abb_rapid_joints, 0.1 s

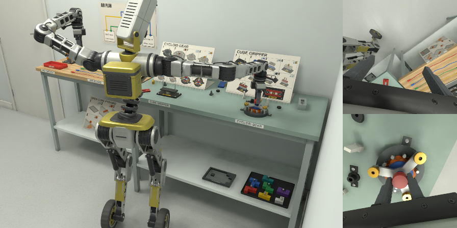R joints 87 101 -92 69 -88 85 47, 244 -690 77, 0 -1 -100, -98 -18 0, 33. L joints 22 121 -1 107 -55 102 -51, 284 427 316, 0 0 -100, 91 41 0, 110. Torso joints 401. Base. Camera -1472 -601 778, 88 22 -43, 24 -97 0
T_ROB_R: MoveAbsJ [87.0,101.0,-92.1,68.5,-87.8,85.2,46.8], vmax, fine, tool0;
T_ROB_R: g_MoveTo 32.8;
T_ROB_L: MoveAbsJ [22.4,121.1,-1.2,107.0,-55.0,102.0,-51.4], vmax, fine, tool0;
T_ROB_L: g_MoveTo 110.0;
Set_torso [400.9];
Set_base [0.0,0.0,0.0];

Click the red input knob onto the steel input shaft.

T_ROB_R: MoveAbsJ [86.9,101.0,-91.4,68.5,-87.9,85.8,46.7], vmax, fine, tool0;
T_ROB_R: g_MoveTo 22.8;
T_ROB_L: MoveAbsJ [22.3,121.1,-1.1,106.8,-54.9,102.1,-51.5], vmax, fine, tool0;
